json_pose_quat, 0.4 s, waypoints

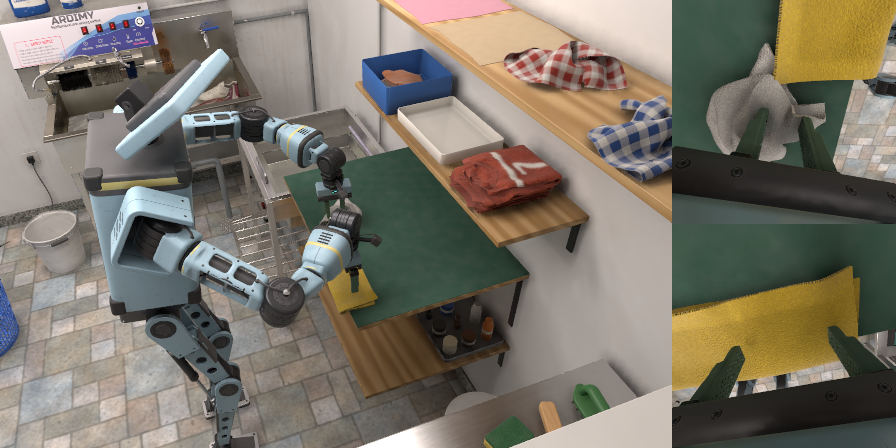R 482 -231 931, 1 2 -100, 0 -100 -2, 97. L 532 56 941, 0 -1 -100, -99 16 0, 36. Base. Camera 152 -1346 2092, 20 74 -64, 95 -30 -5
{"right": {"position": [0.482, -0.231, 0.931], "rotation": [0.009, -1.000, 0.002, -0.005], "gripper": 0.097}, "left": {"position": [0.532, 0.056, 0.941], "rotation": [0.002, 0.649, -0.760, 0.005], "gripper": 0.036}, "base": [0.000, 0.000, 0.000]}

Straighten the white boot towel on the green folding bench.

{"right": {"position": [0.481, -0.253, 0.939], "rotation": [0.018, -1.000, 0.004, -0.004], "gripper": 0.088}, "left": {"position": [0.532, 0.068, 0.977], "rotation": [-0.004, 0.680, -0.733, 0.010], "gripper": 0.039}}
